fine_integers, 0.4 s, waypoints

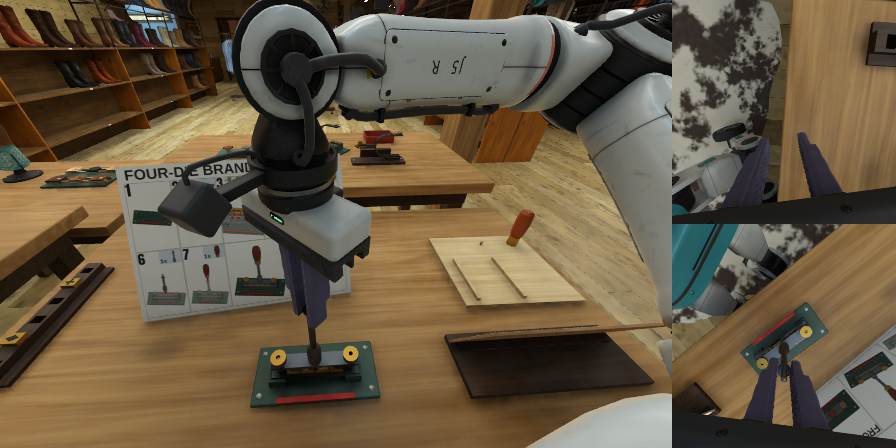R 333 -80 176, 0 0 -100, 91 41 0, 17. L 340 310 98, 0 0 -100, 99 -13 0, 38. Base. Head -24 36. Camera 150 -36 444, 74 -33 -59, -41 -91 0
33326,-8040,17578,-17092,-26315,9,1686,34010,30961,9842,23635,20662,45,3809,0,0,0,-4181,6282

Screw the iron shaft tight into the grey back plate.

33315,-8034,17491,-27352,-15423,22,787,34013,30965,9818,23635,20660,42,3809,-2,-3,-2,-4158,6288
